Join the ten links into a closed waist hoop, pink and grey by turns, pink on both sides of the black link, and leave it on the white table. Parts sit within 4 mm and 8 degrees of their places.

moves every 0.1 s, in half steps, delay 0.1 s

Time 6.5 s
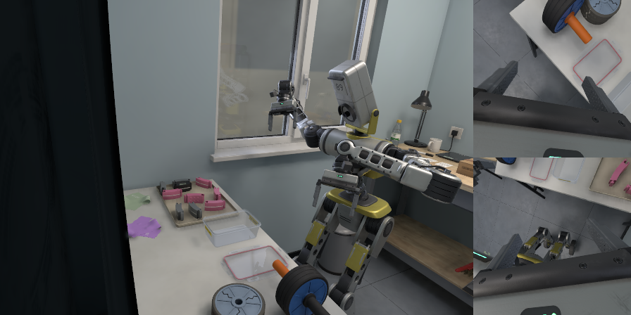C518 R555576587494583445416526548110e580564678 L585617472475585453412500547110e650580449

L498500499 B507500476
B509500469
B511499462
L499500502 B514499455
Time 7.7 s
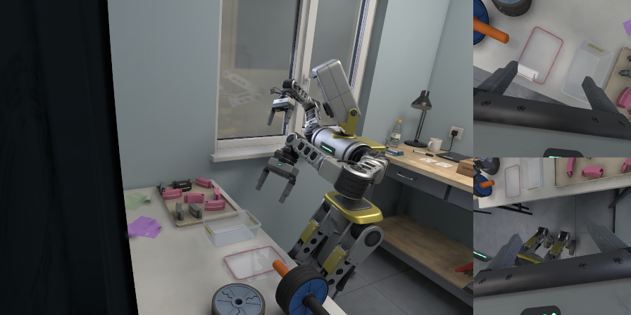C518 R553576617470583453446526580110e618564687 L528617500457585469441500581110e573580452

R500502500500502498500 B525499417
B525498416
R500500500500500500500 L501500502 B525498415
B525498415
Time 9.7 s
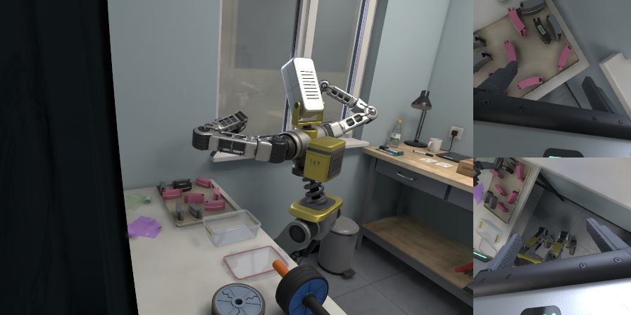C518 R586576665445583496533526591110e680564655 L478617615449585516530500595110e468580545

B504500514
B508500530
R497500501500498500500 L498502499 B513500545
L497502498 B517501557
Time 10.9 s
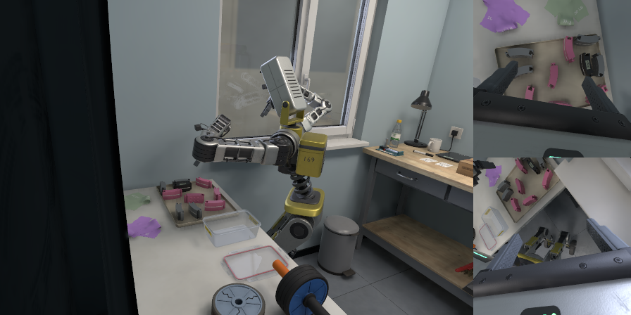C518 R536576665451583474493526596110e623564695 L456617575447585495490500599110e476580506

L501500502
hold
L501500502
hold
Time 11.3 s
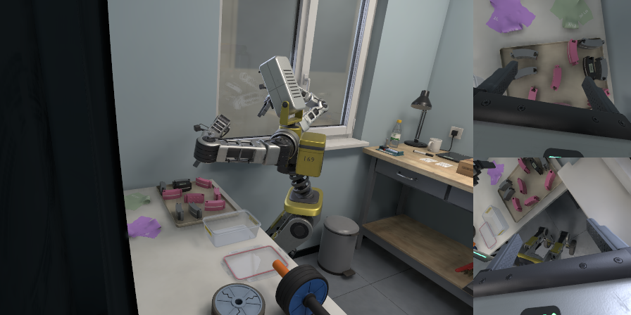C518 R535576664451583473492526596110e623564695 L457617574447585494489500599110e476580507

hold
hold
R500504500 L500504500
R500514500e500514500 L500516500e500514500
R500530500e500532500 L500532500e500532500
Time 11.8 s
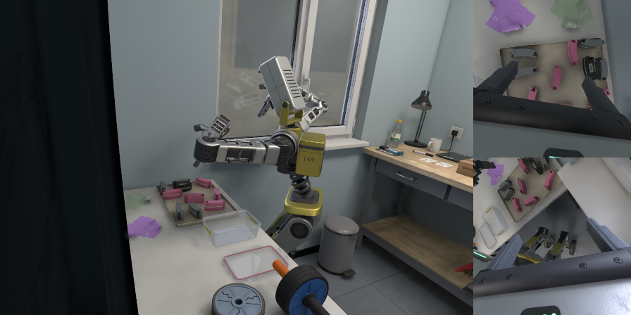C518 R535576664451583473492526596110e623565695 L457618574447585494489500599110e476581507

R500546500e500544500 L500544500e500544500
R500554500e503548500 L500552500e500548500
R500546500e501544502 L500546500e500544500
R500538500e500540500 L500540500e500540500
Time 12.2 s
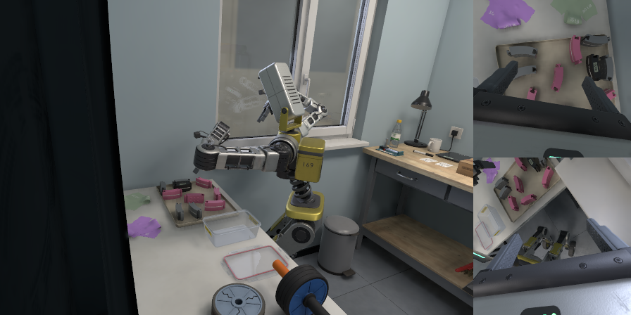C518 R535587664451583473492526596110e624575695 L457628574447585494489500599110e476591507

R500538500e500540500 L500538500e500540500
R500538500e500540500 L500538500e500540500
R500528500e497534500 L500528500e500534500
R500512500 L500512500
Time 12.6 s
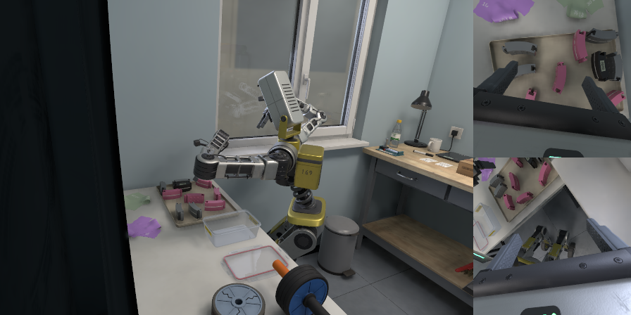C518 R535595664451583473492526596110e623583695 L456636574447585494489500599110e476599507

hold
hold
hold
hold
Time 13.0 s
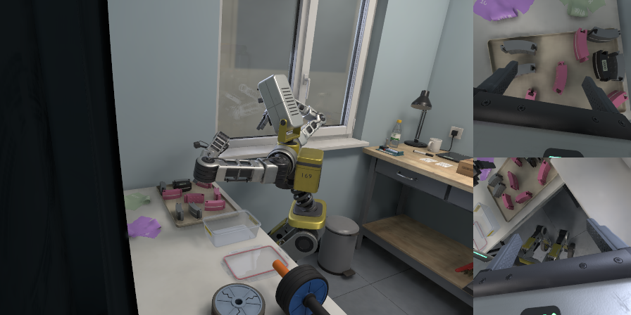C518 R535595664451583473492526596110e623583695 L456636574447585494489500599110e476599507

E503501
E519505
E548513
E583522
E614531
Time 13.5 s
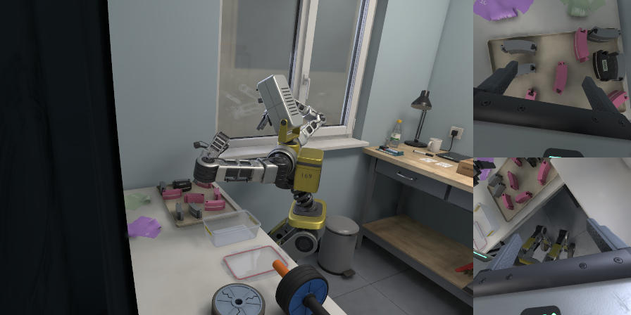C518 R535595664451583473492526596110e623583695 L457637574447585494489500599110e476599507

E633536
E637537
E627534
E603527
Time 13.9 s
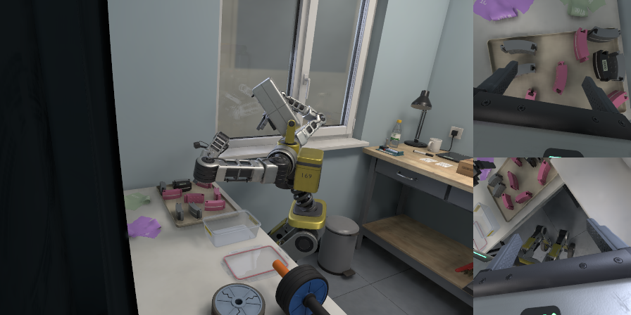C518 R535595664451583473492526596110e623583695 L456637574447585494489500599110e476599507

E568518
hold
hold
hold
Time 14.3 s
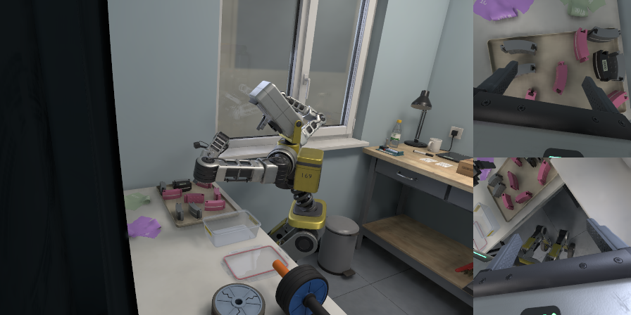C518 R535595664451583473492526596110e623583695 L456637574447585494488500599110e476599507

hold
hold
hold
L489506507500494500479e497492510
L474514517500488500460e493484521
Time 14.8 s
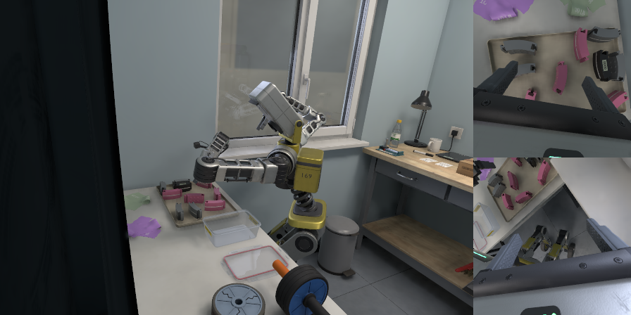C518 R535595664451583473492526596110e623583695 L456637575447585493487500599110e476599507

L451522533500480500460e485492546
L435530544500472500465e479508565
L425536549500466500500e478516579
L423540550500462500500e482520587
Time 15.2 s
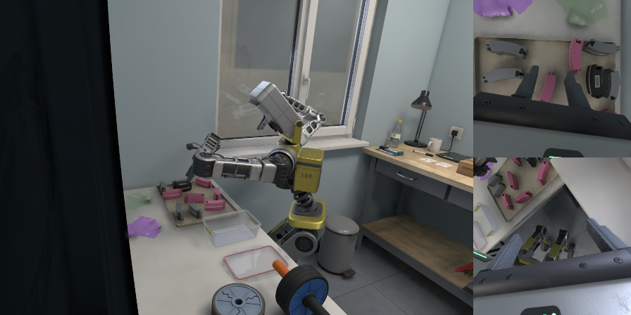C518 R535595664451583473492526596110e623583695 L443643583450585483468500595046e472599520

L431550545500464500500e488522587
L443558538500470500500
L457542528501482503500
L470522520
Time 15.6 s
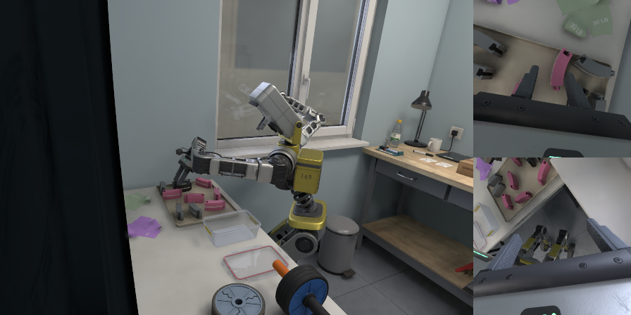C518 R535595664451583473492526596110e623584695 L430653591455585472448500586046e470604536

L484510511
hold
L500500500500500500500
hold
L500502500
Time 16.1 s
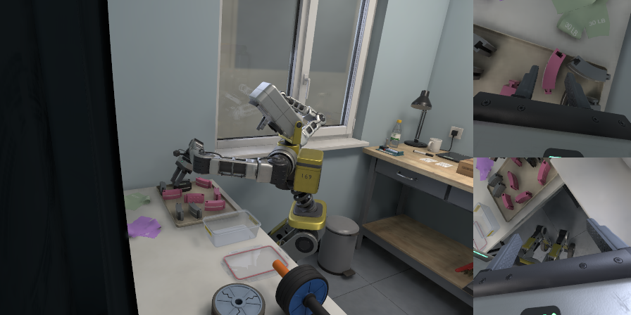C518 R535595664451583473492526596110e623584695 L428654593455585472448500585046e470605538

L500518500
L500534500
L500548500
L499552502
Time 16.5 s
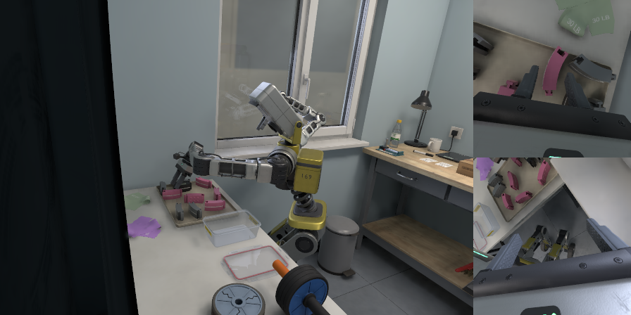C518 R535595664451583473492526596110e623584695 L428661593455585472448500585046e470608538

L500548500
L500536500
L500520500
hold
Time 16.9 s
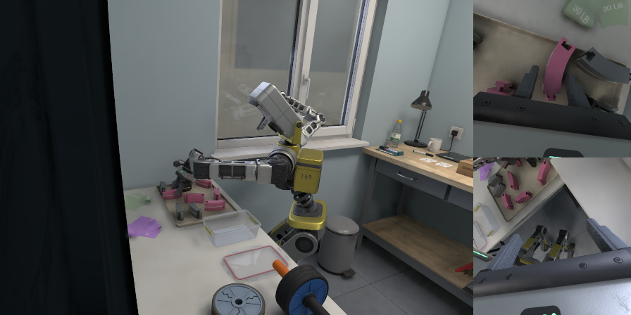C518 R535595664451583473492526596110e623584695 L428668593455585472448500585046e470612539

hold
L500500500500500500460
L500500500500500500460
L500500500500500500465
hold
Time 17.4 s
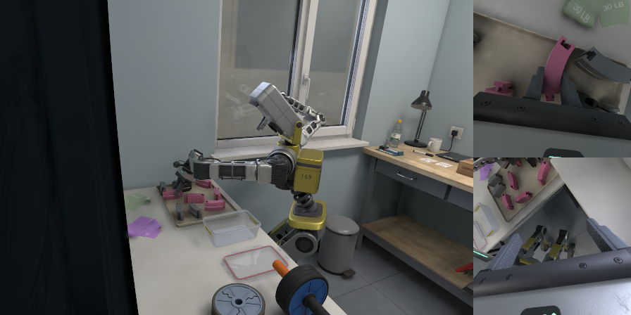C518 R535595664451583473492526596110e623584695 L428669593455585472448500585026e470612539

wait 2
L500480500
L501456498
L500428481500504500500
L500418456500510500500
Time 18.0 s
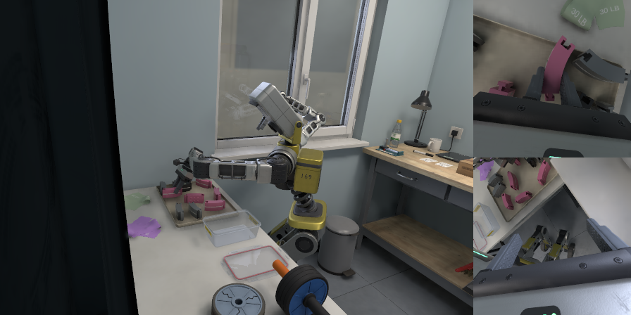C518 R535595664451583473492526596110e623584695 L428662592454585473448500586026e470608536

L499440420500516500500
L500476391500522500500
L500498378500524500500
L501506376498524499500
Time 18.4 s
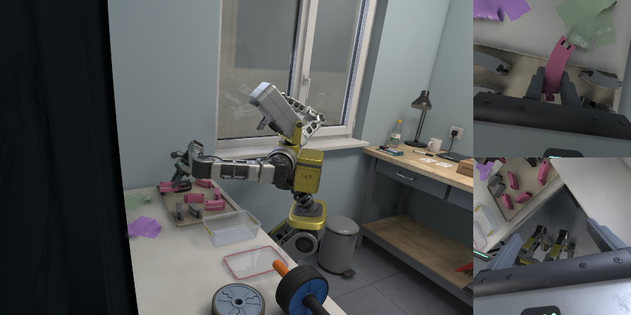C518 R535595664451583473492527596110e623584695 L428652574451585480461499592026e474604511

L501508376498526499500e558502374
L501508376500526500500e574498377
L502504377500524500500
L502504377501524498500
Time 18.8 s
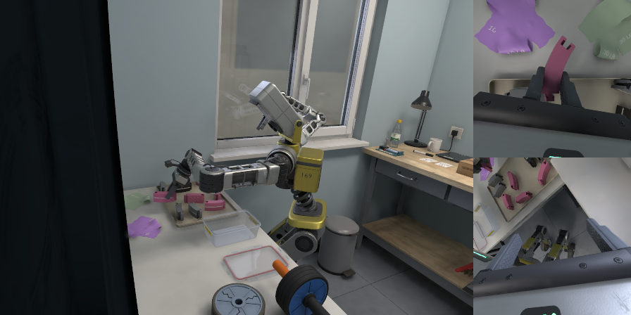C518 R535595664451583473492526596110e623584695 L428654547448585489479500598026e489605485

L501502376499524497500
L501502376498524499500
L501500376499524502500
L502500377499526502500
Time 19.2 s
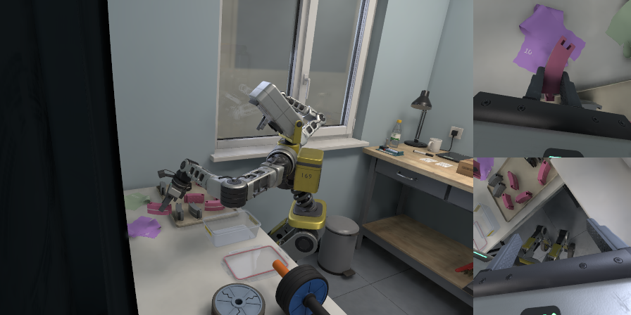C518 R535595664451583473492527596110e623584695 L429654521447585498497500600026e510607468

L502502377500526500500
L502504379500526500500
L502508379498526499500
L502510377497528501500
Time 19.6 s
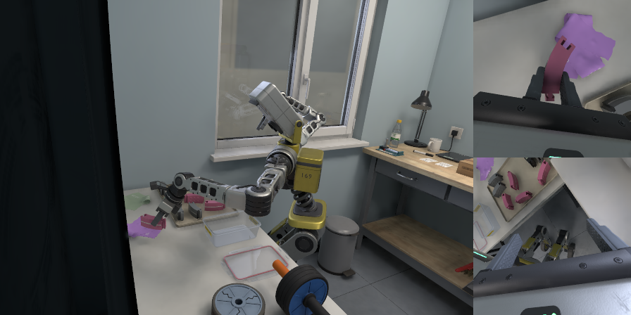C518 R535595664451583473492526596110e623584695 L429655494448585509516499599026e526607462

L502514377497528501500
Re500500500 L504518379500526500500e509508499
L503520381500528500500
L502518383497528501500
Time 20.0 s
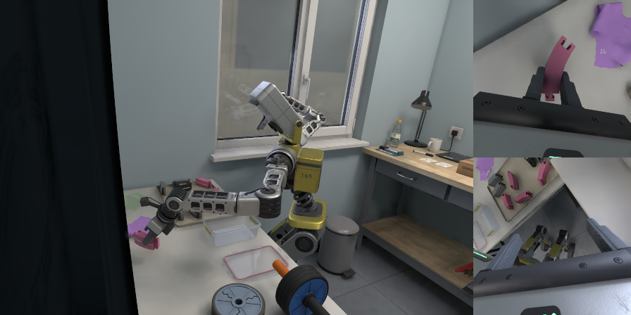C518 R535595664451583473492526596110e623584695 L430658468450585519535499594026e528608462

L504522392498524499500
L503522402498520499500
L501520420497514501500
L500516441499508502500
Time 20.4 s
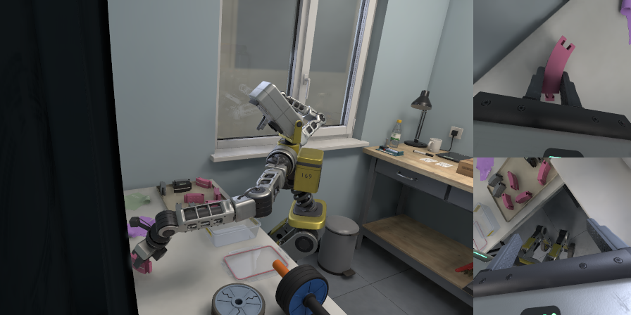C518 R535595664451583473492526596110e623584695 L430663446454585527550499587026e517608465

L500512466500504500500
L500504487498502499500
L501500496
hold
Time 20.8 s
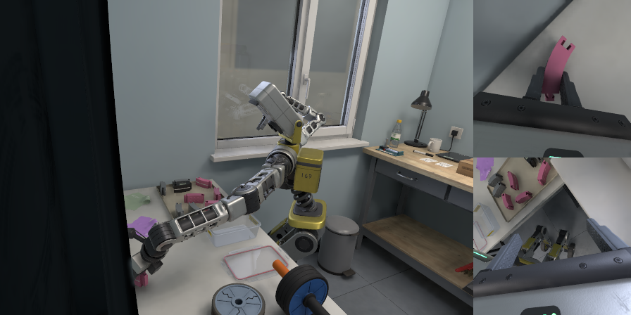C518 R535595664451583473492526596110e623584695 L430665440455585528553500585026e512608467

hold
L500508500
L502520501502500501500
L500524500
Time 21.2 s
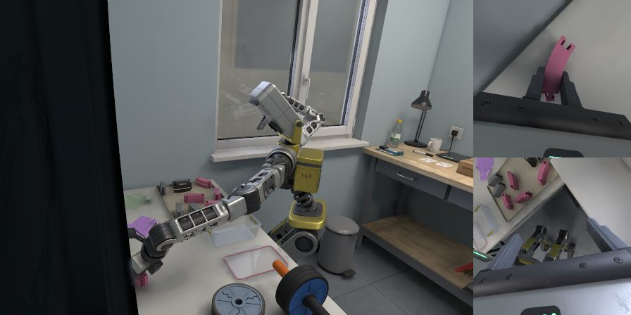C518 R535595664451583473492526596110e623583695 L431666440455585528553500585026e512609467

L499520502
L499512502
L500506500
L500502500
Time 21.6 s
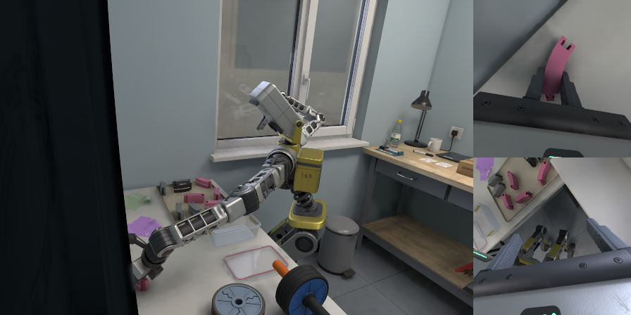C518 R535595664451583473492526596110e623583695 L431670440455585528553500585026e511610468

hold
L500502500500498500516
hold
hold
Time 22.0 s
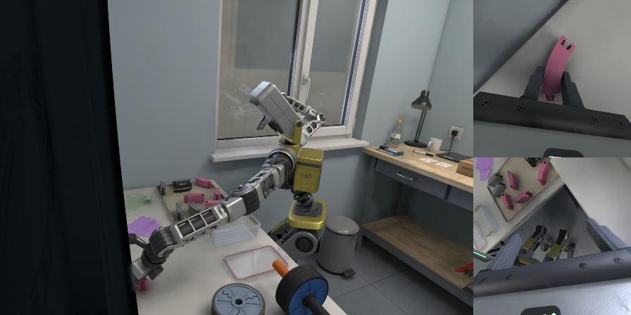C518 R535595664451583473492526596110e623584695 L430670440454585528552500586042e512609468

hold
hold
L500486500
L499468502
L502440513500504500500
